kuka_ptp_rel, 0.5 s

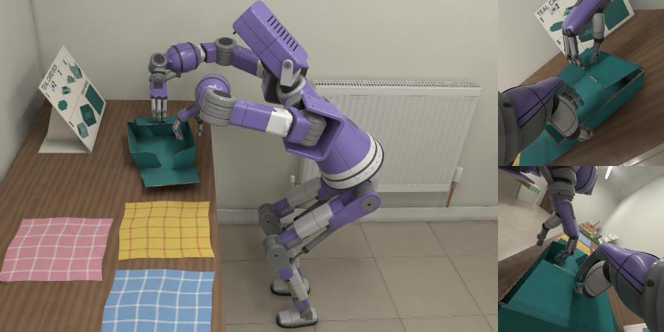R joints -45 133 78 75 152 -66 -79, 573 -131 117, -1 34 -94, -3 94 34, 10, tips 15 37 123, 21 61 126, 4 61 125, -12 62 122. L joints 145 15 -101 116 71 -83 102, 472 -53 90, -7 0 -100, -100 1 7, 50, tips 15 -14 125, 21 -79 126, 4 -78 125, -13 -77 122. Torso joints 266. Base. Camera 471 1662 1051, -11 -84 -54, -99 10 6

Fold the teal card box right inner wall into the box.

R: PTP_REL {A1 -0.54, A2 -0.32, A3 0.17, A4 0.00, A5 0.30, A6 0.07, A7 -0.73}
R: GRIP(20.0)
R: SET_thumb({thumb_x -1.0, thumb_y -5.6, thumb_z 1.0})
L: PTP_REL {A1 1.96, A2 5.25, A3 -0.52, A4 -0.47, A5 -1.91, A6 3.12, A7 -7.18}
L: GRIP(52.0)
SET_torso({t1 1.4})
